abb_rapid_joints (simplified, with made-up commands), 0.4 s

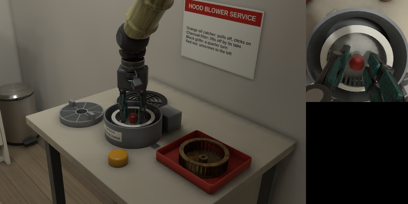R joints 101 28 38 98 96 43 -144, 718 -172 64, 0 0 -100, -46 89 0, 37. Torso joints 797. Camera 3 -684 532, 76 47 -44, 54 -84 2
MoveAbsJ [101.1,28.1,37.8,98.2,95.7,42.6,-144.3], v10, fine, tool0;
g_MoveTo 37.3;
Set_torso [796.8];

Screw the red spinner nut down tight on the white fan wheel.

MoveAbsJ [101.0,28.2,38.0,98.2,95.6,42.7,-148.5], v10, fine, tool0;
